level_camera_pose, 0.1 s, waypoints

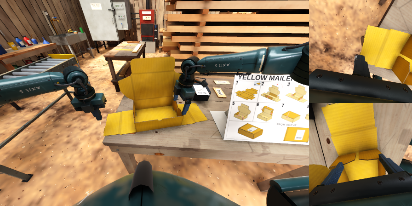R 132 364 403, -6 100 -2, 22 0 -98, 102. L -263 371 324, 2 100 1, 98 -2 18, 0. Base. Camera 449, 0 66 76, 100 0 0
R533591351494600498522500402102 L434593331502600501598498518000 B500500500

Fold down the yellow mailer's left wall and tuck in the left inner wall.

R533596351495600495521497402104 L432600334509600502598491518000 B499500500
